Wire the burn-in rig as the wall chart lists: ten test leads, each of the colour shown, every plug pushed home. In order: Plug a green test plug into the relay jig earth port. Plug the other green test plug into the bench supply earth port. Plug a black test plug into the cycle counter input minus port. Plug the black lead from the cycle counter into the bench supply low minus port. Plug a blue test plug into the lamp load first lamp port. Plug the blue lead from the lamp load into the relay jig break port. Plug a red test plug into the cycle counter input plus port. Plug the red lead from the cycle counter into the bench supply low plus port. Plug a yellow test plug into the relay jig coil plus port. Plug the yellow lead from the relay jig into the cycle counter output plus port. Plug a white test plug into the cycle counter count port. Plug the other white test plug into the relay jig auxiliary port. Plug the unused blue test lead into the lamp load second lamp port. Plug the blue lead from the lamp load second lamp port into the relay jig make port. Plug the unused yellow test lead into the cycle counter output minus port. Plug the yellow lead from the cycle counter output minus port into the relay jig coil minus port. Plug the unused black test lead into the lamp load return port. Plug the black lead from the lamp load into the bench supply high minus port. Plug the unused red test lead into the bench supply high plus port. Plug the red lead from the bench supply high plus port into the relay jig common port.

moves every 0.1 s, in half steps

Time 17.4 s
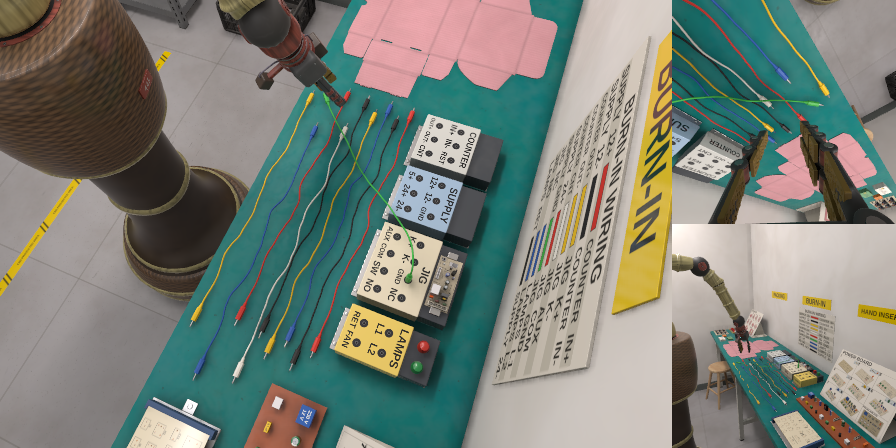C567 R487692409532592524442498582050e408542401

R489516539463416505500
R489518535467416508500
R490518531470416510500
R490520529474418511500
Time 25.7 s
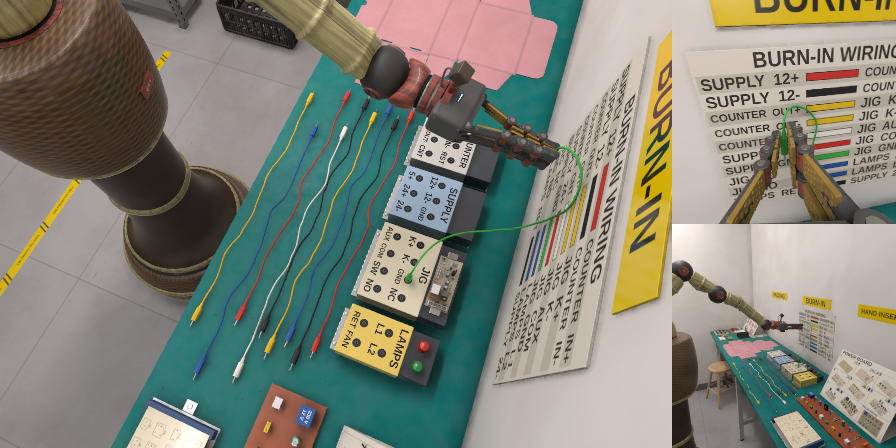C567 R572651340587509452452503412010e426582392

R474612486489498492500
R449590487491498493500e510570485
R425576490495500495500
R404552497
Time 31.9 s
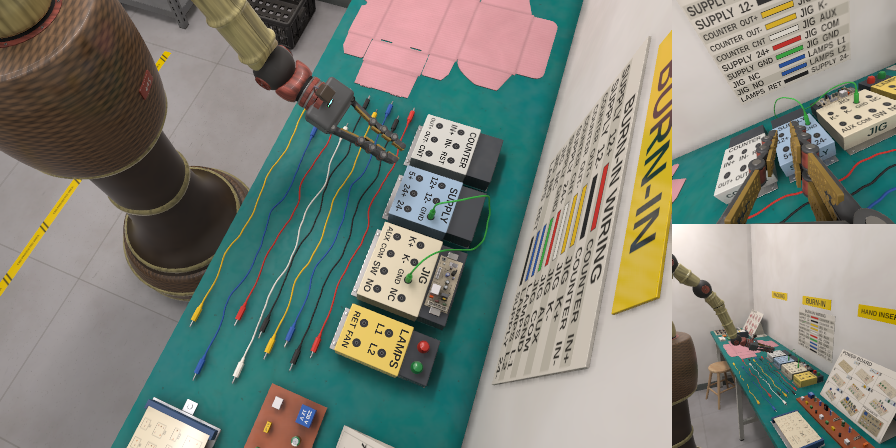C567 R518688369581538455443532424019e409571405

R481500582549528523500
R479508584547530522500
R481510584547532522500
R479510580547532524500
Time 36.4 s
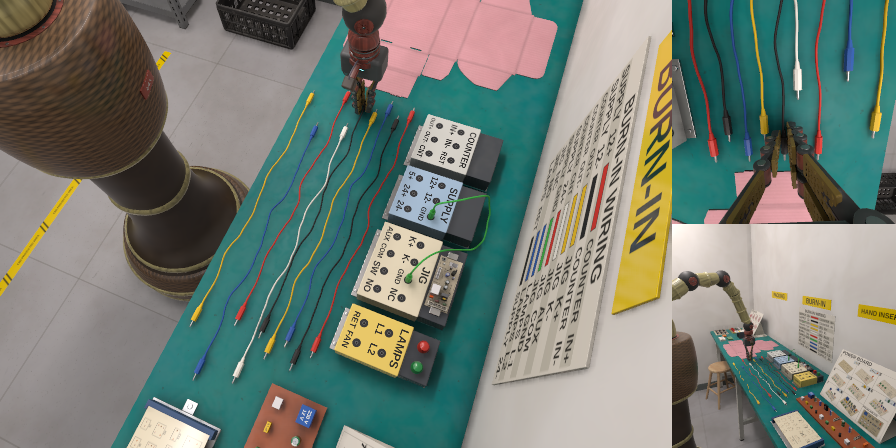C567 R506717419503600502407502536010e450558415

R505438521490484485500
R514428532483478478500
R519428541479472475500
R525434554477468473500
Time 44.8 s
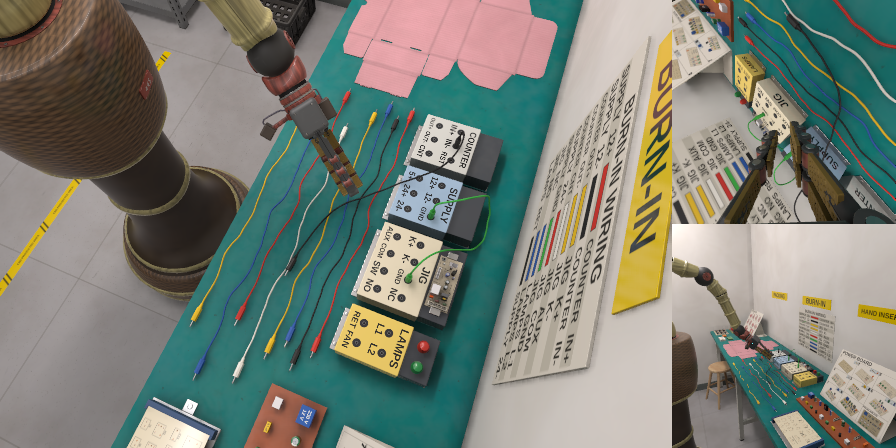C567 R496690347546565440495569572019e411556399

R441510444558574475500
R443508444556576475500
R443508444553578477500
R446510449551582478500
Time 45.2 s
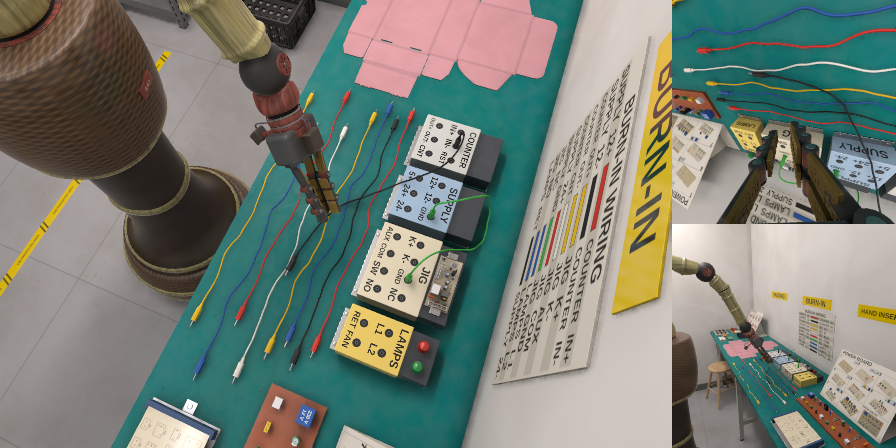C567 R484692335528582450550533580019e409550390

R450512453549584482500
R455516460546584484500
R462520465545584484500
R467524472540584487500
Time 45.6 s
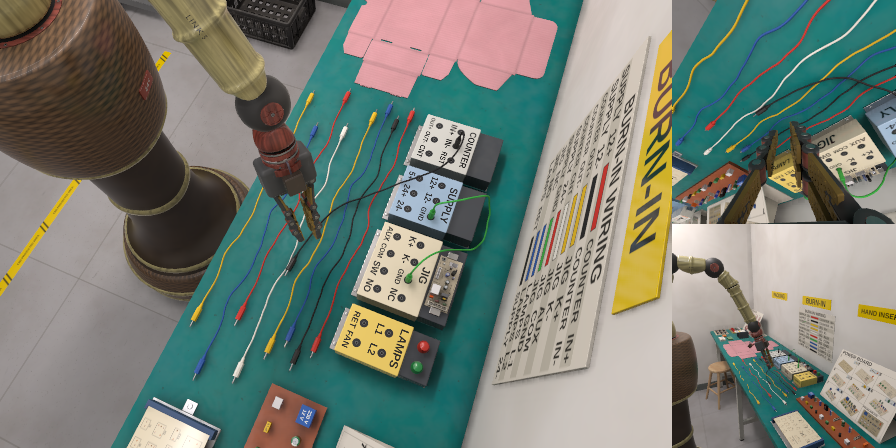C567 R475697327513594467591502541019e415544376

R471526476538584491500
R472526480537586493500
R472526480535584496500
R476526483528574502500
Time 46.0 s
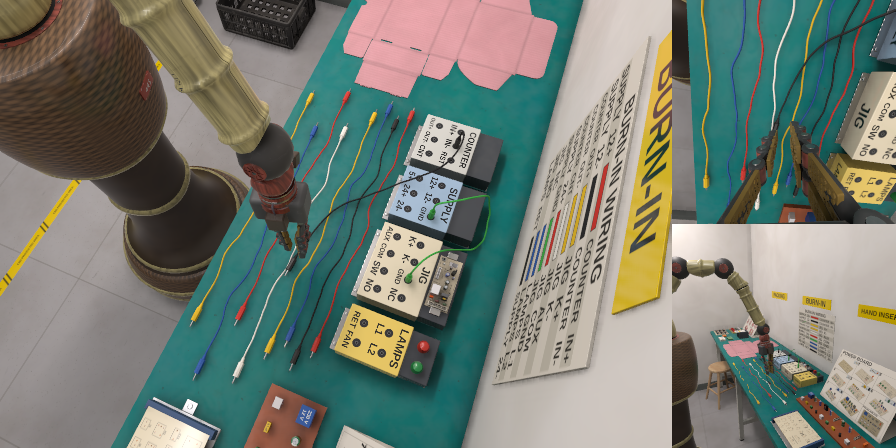C567 R470703322503599488598495480019e421545362

R481526489522560503500
R489518494512538502500
R492512499506520503500
R496504499
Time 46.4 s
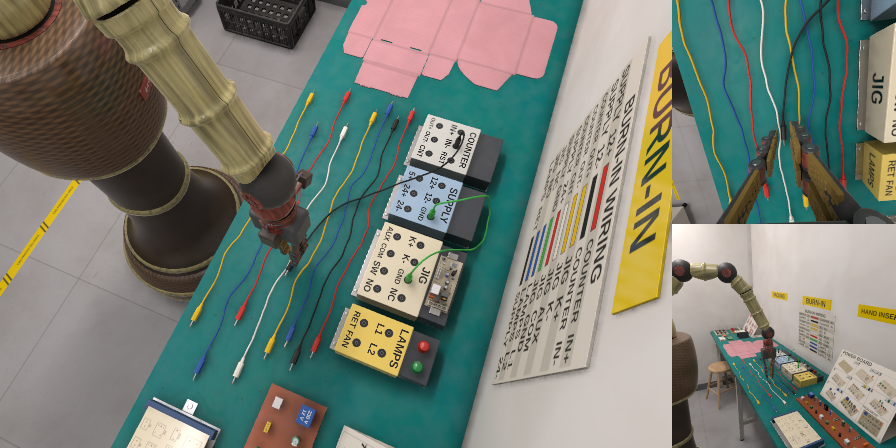C567 R468708321498600497590500456019e422551356

R498500500500502500500
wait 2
R498496502
hold
R497496504
R497496506
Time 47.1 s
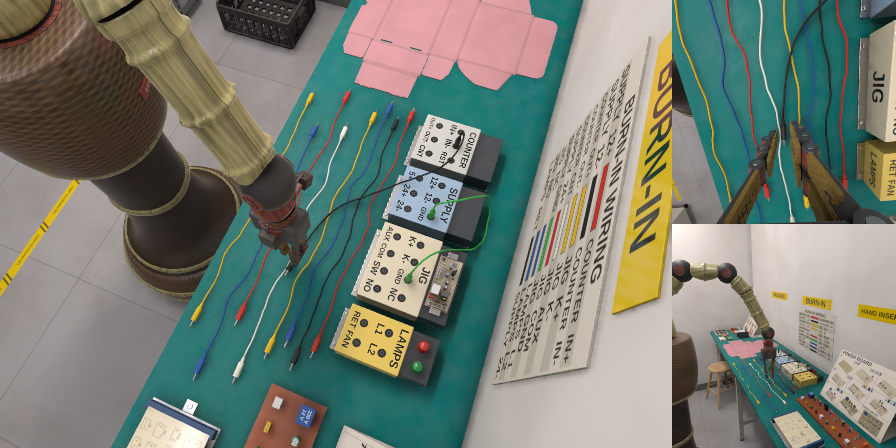C567 R468708320498600497590500455019e422551356

hold
hold
hold
R498508502
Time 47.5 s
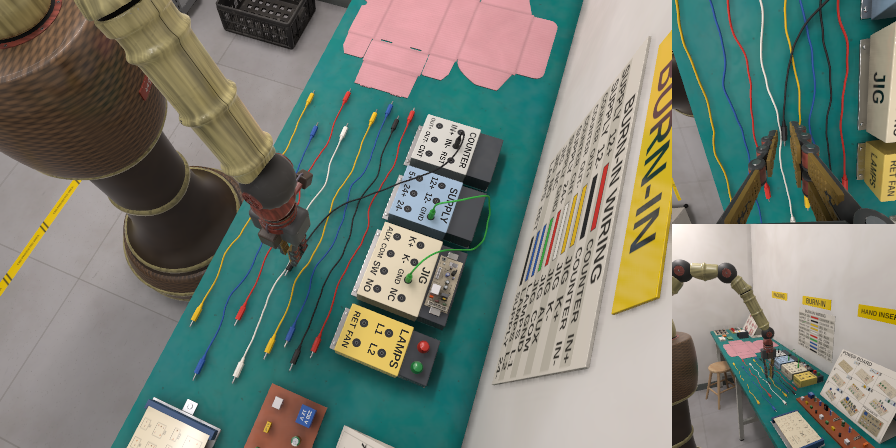C567 R468708321499600497590500455019e422551356

R498522502
R499536504
R502538502
R497534504
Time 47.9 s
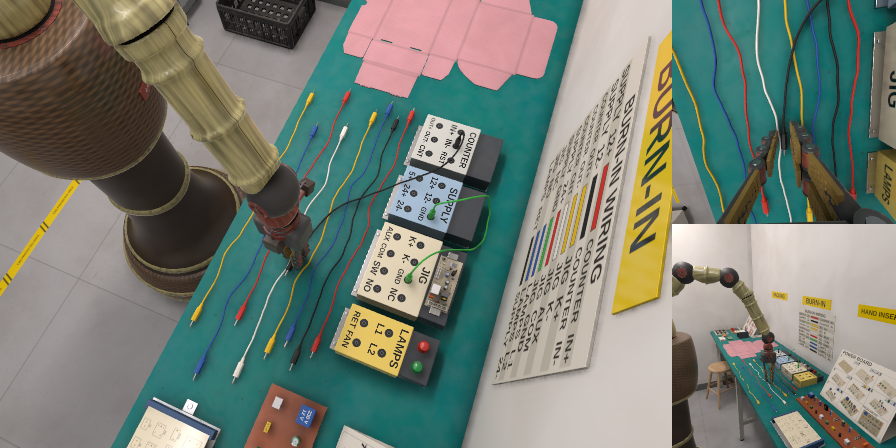C567 R468716321498600497590500455019e424557354

R498522502
R498512502
R498508502
R498508502500500500481
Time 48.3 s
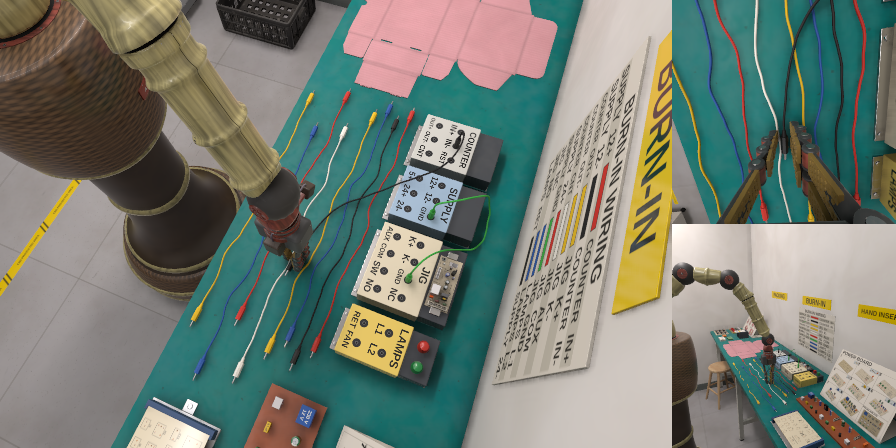C567 R468718321498600497590500456019e425560354

hold
hold
hold
hold
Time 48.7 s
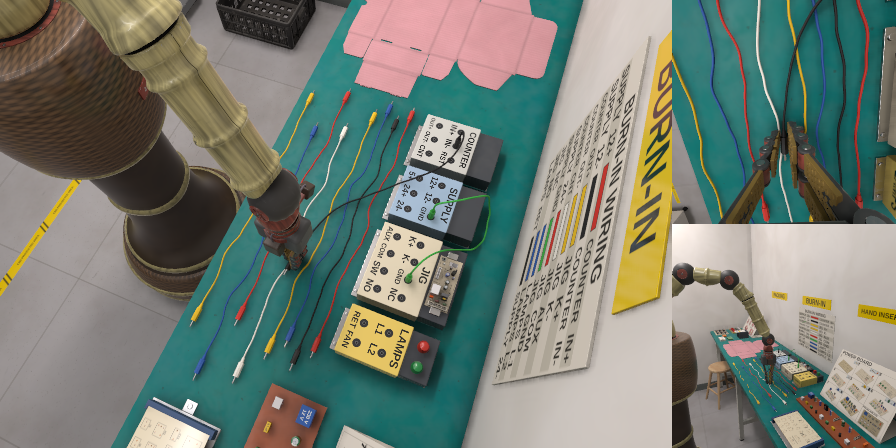C567 R467718321497600498590501456011e425560354

hold
hold
hold
hold
hold
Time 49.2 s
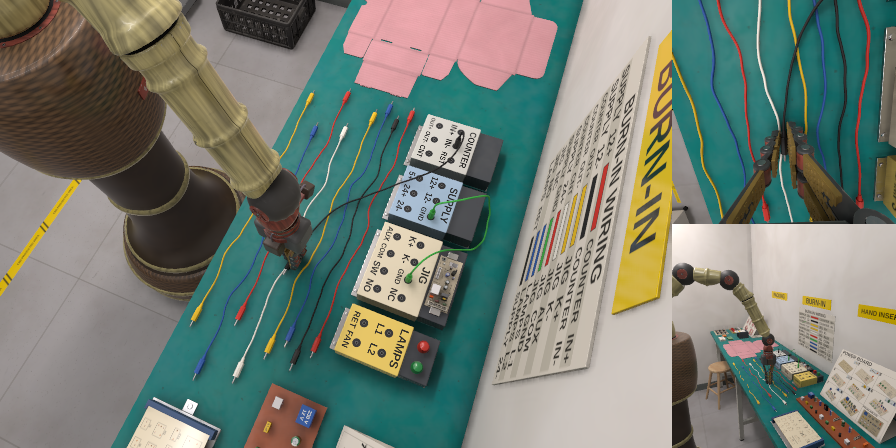C567 R467718321497600498590502456010e425561354

R504492499
R504476501499502496500
R505448505499504492500
R507420511499506490500
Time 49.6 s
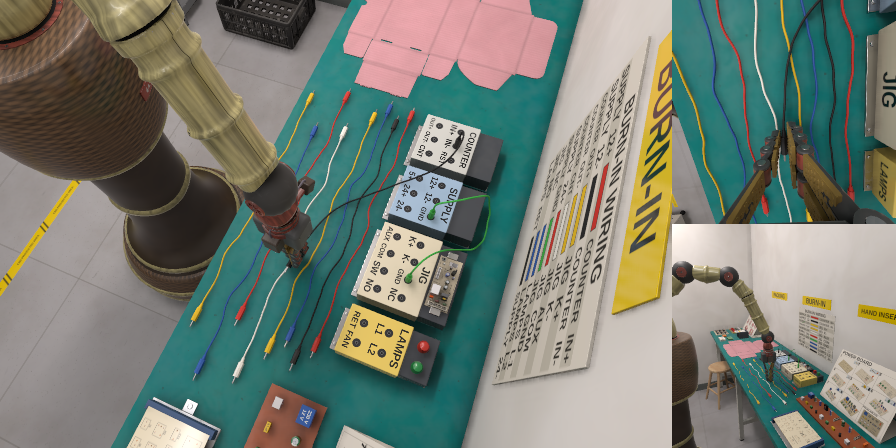C567 R469712321501600497589497454010e423556355

R517394512502512484500
R526386518505516478500
R536382517505518474500
R542384516508518473500
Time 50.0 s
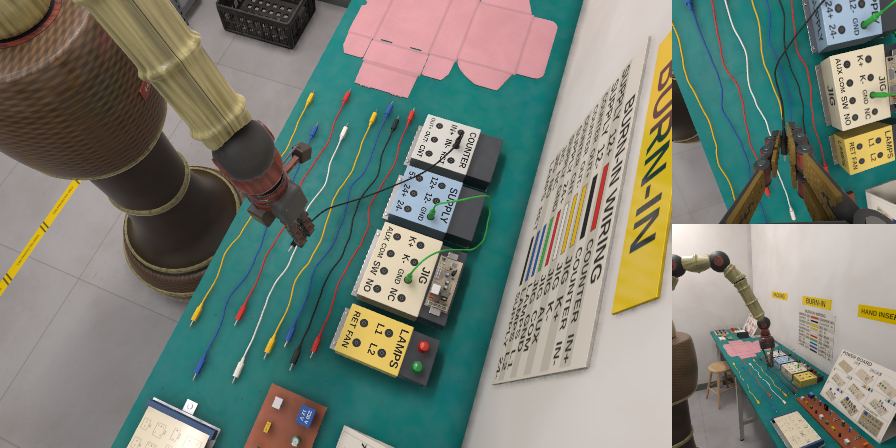C567 R475688325517598498581484444010e415537360

R546384516508518471500
R546384516510520471500
R544382518510520469500
R546382518512518469500
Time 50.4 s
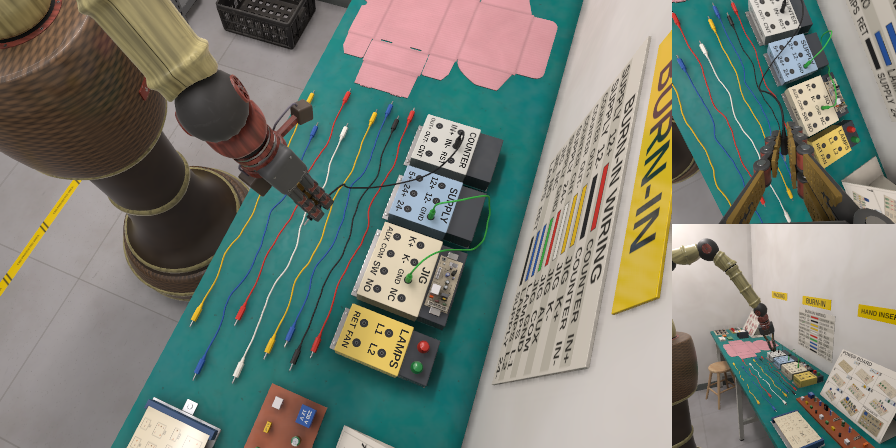C567 R484664328538592500567472432010e404522367

R552384519512518469500
R560390518514520470500
R568398517514520468500
R577400516516520468500
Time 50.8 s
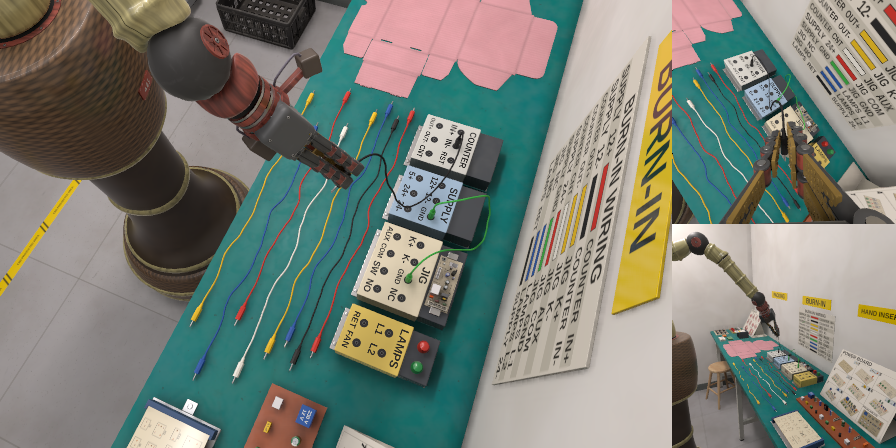C567 R498642332558582501549466420010e395515375

R581402517517518466500
R583402517519518466500
R583406517519518466500
R585408515519518466500
